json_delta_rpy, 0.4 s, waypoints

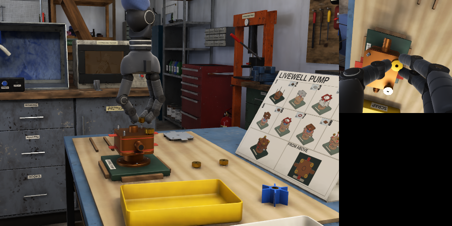R 594 59 148, 0 0 -100, 100 3 0, 13, tips 0 -19 177, 15 16 177, -15 17 178. Base. Camera 152 -927 331, 47 87 -16, 88 -47 1

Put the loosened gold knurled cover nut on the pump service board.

{"arm": {"position": {"x": -0.5, "y": -0.3, "z": 10.9}, "rotation": {"roll": 0.0, "pitch": 0.1, "yaw": -0.3}, "grip": 0.00, "thumb": {"thumb_x": 0.0, "thumb_y": 3.0, "thumb_z": -1.6}, "index": {"index_x": 0.0, "index_y": -1.0, "index_z": 0.0}, "middle": {"middle_x": 0.0, "middle_y": -1.5, "middle_z": 0.0}}}
